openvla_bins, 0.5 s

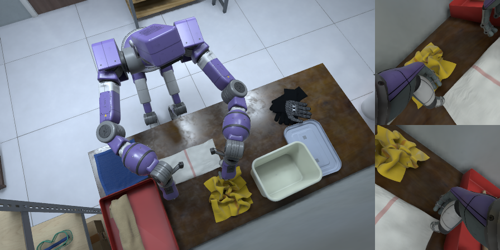R -74 282 1129, -11 2 99, 31 95 1, 28, tips 14 25 124, 24 68 125, 6 68 125, -10 40 66. L 161 206 1157, -11 3 99, -11 -99 2, 28, tips 15 -26 124, 24 -68 125, 6 -68 125, -10 -40 66. Base. Camera 1200, 0 -35 -94

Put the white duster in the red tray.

124 110 114 118 121 88 89 128 126 128 128 130 128 128 131 128 128 128 128 127 120 114 117 141 157 89 128 131 128 128 125 128 128 126 128 128 128 128 128 128 128
